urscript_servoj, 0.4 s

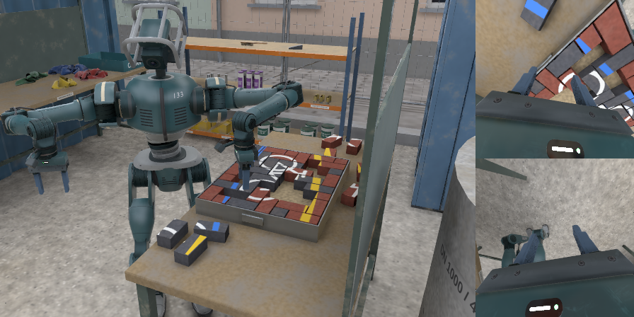R joints 80 73 -70 110 -89 101 37, 407 -360 170, 0 0 -100, 0 -100 0, 68. L joints 110 54 -108 105 -79 85 -42, 452 257 171, 0 0 -100, -100 0 0, 68. Torso joints 361. Base. Camera 1666 46 811, -90 14 -41, 16 99 0
servoj([1.3925, 1.2705, -1.2238, 1.9160, -1.5591, 1.7578, 0.6407]) # right
rq_move(98) # right
servoj([1.9253, 0.9408, -1.8891, 1.8272, -1.3790, 1.4897, -0.7251]) # left
rq_move(98) # left
set_torso([0.361])
set_base([0.000, 0.000, 0.0000])

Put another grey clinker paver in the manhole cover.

servoj([1.3930, 1.2691, -1.2242, 1.9153, -1.5594, 1.7598, 0.6413]) # right
servoj([1.9253, 0.9423, -1.8889, 1.8282, -1.3794, 1.4885, -0.7254]) # left
set_base([-0.006, 0.006, -0.0532])
